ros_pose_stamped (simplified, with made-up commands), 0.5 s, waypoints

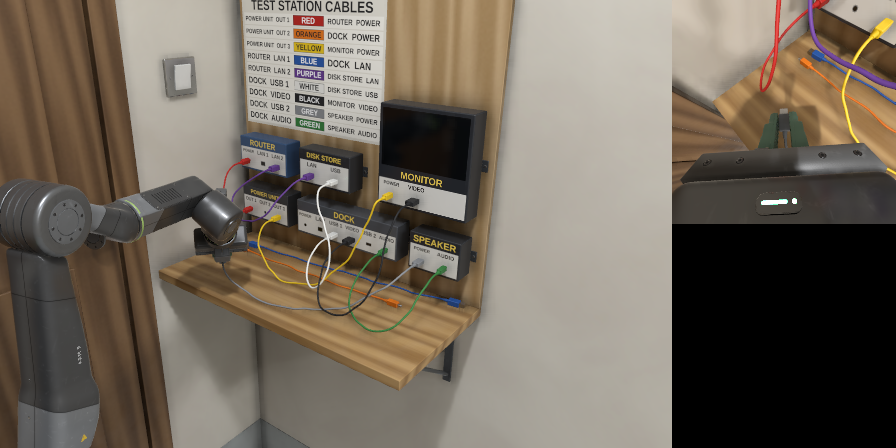R 580 192 859, 45 55 -70, 78 -62 0, 15. Base. Camera -201 -777 1426, 72 58 -37, 63 -78 0
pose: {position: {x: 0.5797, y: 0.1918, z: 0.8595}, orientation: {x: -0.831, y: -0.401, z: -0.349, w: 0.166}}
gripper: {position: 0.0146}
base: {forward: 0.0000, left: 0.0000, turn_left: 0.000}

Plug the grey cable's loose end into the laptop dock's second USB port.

pose: {position: {x: 0.5241, y: 0.0414, z: 0.8847}, orientation: {x: -0.884, y: -0.270, z: -0.366, w: 0.109}}
gripper: {position: 0.0000}
base: {forward: 0.0002, left: 0.0000, turn_left: 0.000}
